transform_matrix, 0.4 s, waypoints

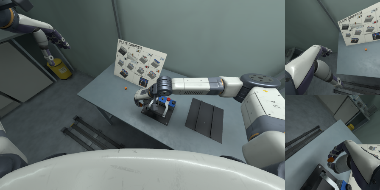R 415 13 110, 1 0 -100, 29 96 1, 9, tips 14 34 124, 24 58 126, 6 58 125, -10 42 56, -22 42 51. L 472 337 413, 0 0 -100, -100 0 0, 96, tips 15 12 123, 21 -106 124, 4 -106 125, -13 -107 122, -28 -104 102. Camera 122 1 628, 58 1 -82, 1 -100 0
right matrix: -0.957 0.289 0.007 0.415 0.289 0.957 0.005 0.013 -0.005 0.007 -1.000 0.110; gripper: 0.009; thumb: 0.014 0.034 0.124; index: 0.024 0.058 0.126; middle: 0.006 0.058 0.125; ring: -0.010 0.042 0.056; little: -0.022 0.042 0.051
left matrix: 0.001 -1.000 0.000 0.472 -1.000 -0.001 -0.002 0.337 0.002 0.000 -1.000 0.413; gripper: 0.096; thumb: 0.015 0.012 0.123; index: 0.021 -0.106 0.124; middle: 0.004 -0.106 0.125; ring: -0.013 -0.107 0.122; little: -0.028 -0.104 0.102

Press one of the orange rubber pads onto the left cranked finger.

right matrix: -0.975 0.221 0.005 0.408 0.221 0.975 0.006 -0.032 -0.004 0.008 -1.000 0.127; gripper: 0.000; thumb: 0.016 0.050 0.119; index: 0.022 0.049 0.123; middle: 0.006 0.051 0.122; ring: -0.011 0.043 0.056; little: -0.021 0.042 0.051
left matrix: 0.001 -1.000 0.000 0.472 -1.000 -0.001 0.000 0.337 0.000 0.000 -1.000 0.413
